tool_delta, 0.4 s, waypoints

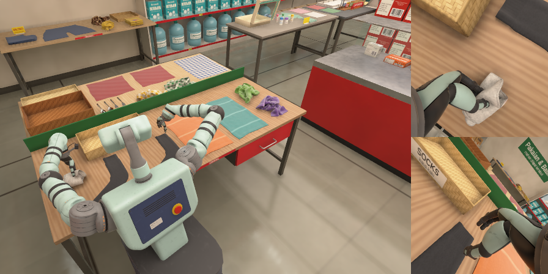R -273 967 1245, 0 100 0, -65 0 76, 50, tips 13 8 105, 17 71 105, 4 71 106. L -712 1017 897, 35 62 -70, 28 -78 -55, 4, tips 12 -28 105, 18 -43 105, 4 -46 104. Base. Camera 1814, 0 64 77, 100 0 0

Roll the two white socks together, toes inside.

R501500500500500500501t500500500i500499500m500500500 L499492494501500500497t505466483i497521488m499507497 B501500500
